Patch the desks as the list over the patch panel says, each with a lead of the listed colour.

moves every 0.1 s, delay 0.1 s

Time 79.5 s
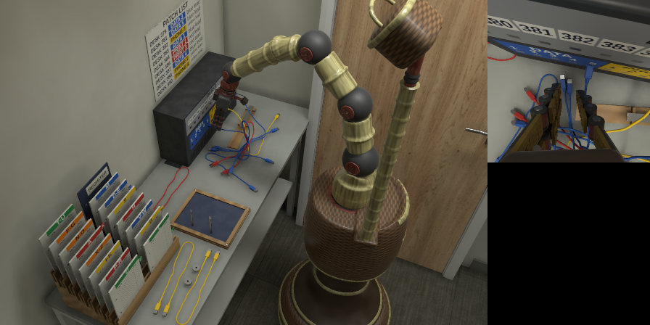C545 R470838646476597505519500598024e556710591

R500502496
hold
hold
hold
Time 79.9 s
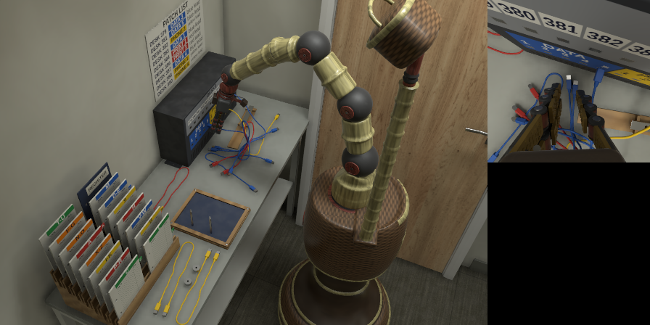C545 R469840643475597503509500600024e556710591

R503506498500500499491
R506515497500500497500
R509528496499500494500
R511537496499499492500
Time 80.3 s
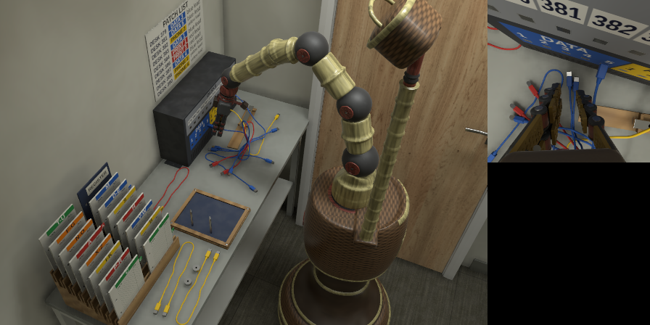C545 R471845642478598502509500600021e554712591

R511542496500499492500
R509540497500500494500
R506532497
R503523499500500499500
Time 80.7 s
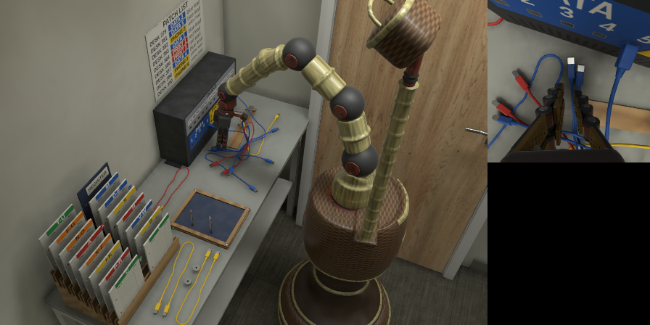C545 R475863641489599501508500600015e546720596

R502514499
R501510499
R500505499
R501502499
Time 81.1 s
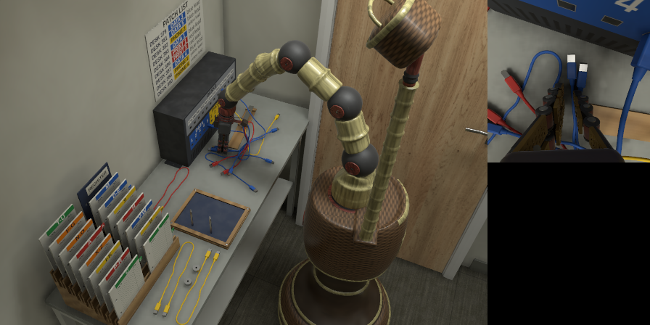C545 R475870641490599501508500600014e542724599

R501502499
hold
hold
hold
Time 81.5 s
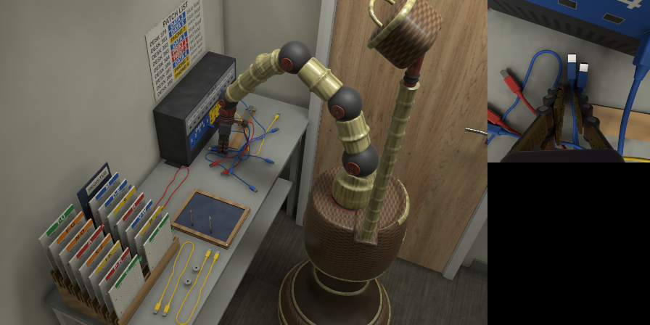C545 R475870641489599501508500600014e542724599

hold
hold
hold
hold
R501498499500500500509
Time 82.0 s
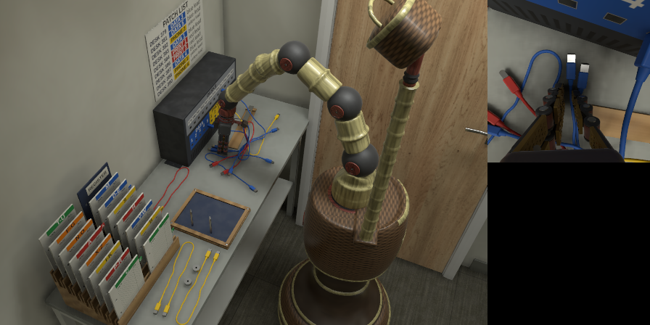C545 R475870641490599501508500600014e542725599

R501498500
R501499502
R501499505
R501498506
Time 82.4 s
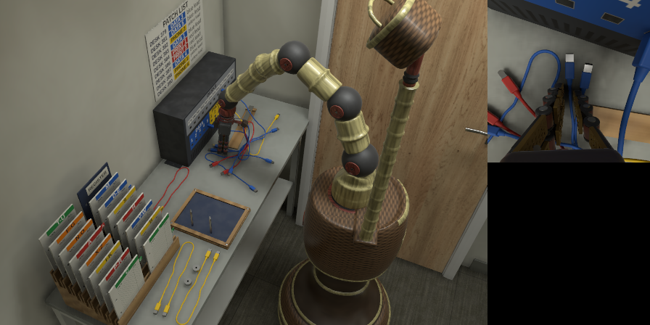C545 R475870642490599501508500600015e542725599

R501498504
R500498501
R499498499
R497499497500500501500
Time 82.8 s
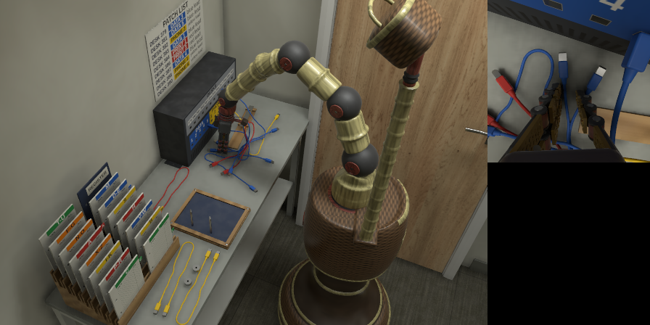C545 R475870643490599501508500600023e542725600

R494499497501500503500
R492498497501500504500
R491498498500500505500
R491499500500500506500
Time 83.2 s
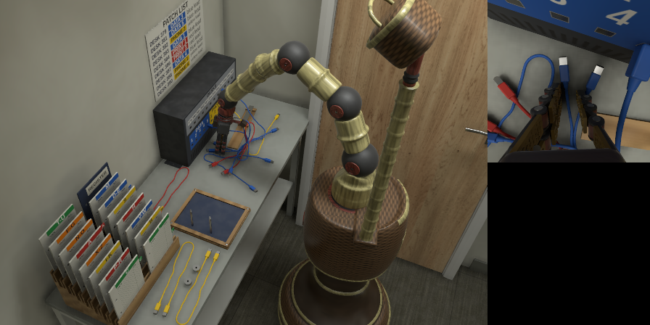C545 R472870642486599502509500600024e542725599

R494499501
R496499500501500503500
hold
Re494501504
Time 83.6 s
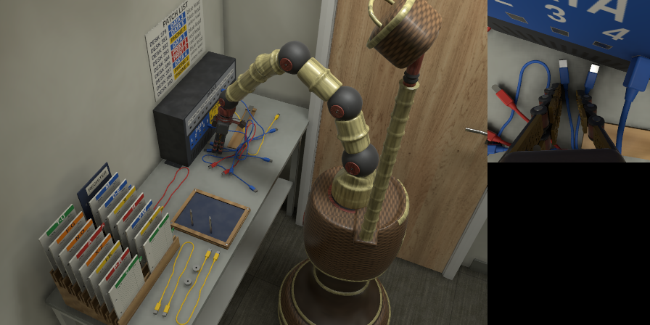C545 R469870643480598502509500600023e542725600

hold
hold
hold
hold
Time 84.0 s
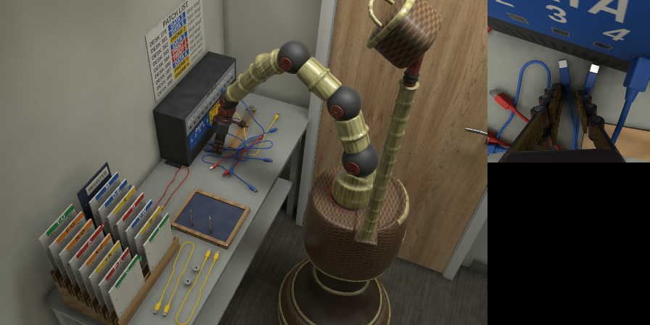C545 R469870643480598502508500600024e542725600

hold
hold
hold
hold
